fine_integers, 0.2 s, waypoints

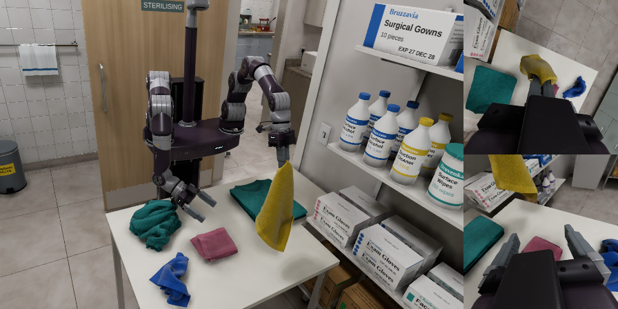R 441 -131 1011, 72 56 -41, 61 -79 -1, 94. L 575 89 1249, 37 0 -93, 20 -98 8, 7. Base. Camera 1291 -624 1815, -72 49 -48, 51 85 10
44088,-13146,101077,-22476,-7681,-14493,9400,57521,8947,124944,30319,3218,5845,709,0,0,0

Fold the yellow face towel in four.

44081,-13140,101082,-22479,-7683,-14492,9400,57490,8960,124955,30134,3921,5820,590,5,4,-1
